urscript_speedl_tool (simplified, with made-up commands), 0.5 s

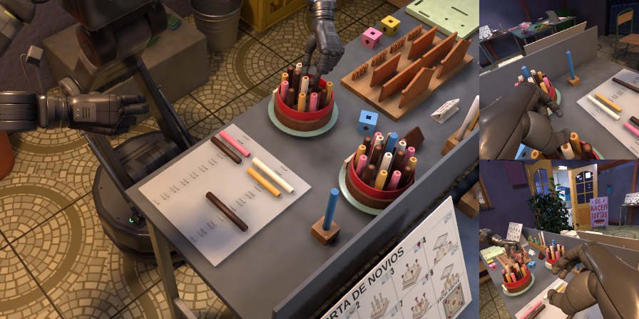R -215 775 749, 47 61 64, 88 -28 -37, 24, tips 15 27 124, 23 66 126, 7 66 125, -10 40 66, -21 39 60. L 173 928 993, -32 90 -30, -44 14 89, 11, tips 15 -29 124, 15 -66 126, 7 -43 71, -10 -41 62, -22 -40 57. Base. Camera 1932, 0 79 62, 100 0 0

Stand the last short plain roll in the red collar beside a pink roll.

right: speedl(in_tool([-0.001, 0.000, 0.000, 0.00, 0.00, 0.00]), a=5)
right: rq_move(192)
right: set_thumb([0.000, 0.000, 0.000])
right: set_index([0.000, 0.000, 0.000])
right: set_middle([0.000, 0.000, 0.000])
right: set_ring([0.000, 0.000, 0.000])
right: set_little([0.000, 0.000, 0.000])
left: speedl(in_tool([0.097, -0.047, 0.100, 0.08, -0.68, 0.81]), a=5)
left: rq_move(226)
left: set_thumb([0.000, 0.000, 0.000])
left: set_index([0.000, 0.000, 0.000])
left: set_middle([0.000, 0.000, 0.003])
left: set_ring([0.000, 0.000, 0.005])
left: set_little([0.002, 0.000, 0.003])
set_base([0.000, 0.000, 0.000])
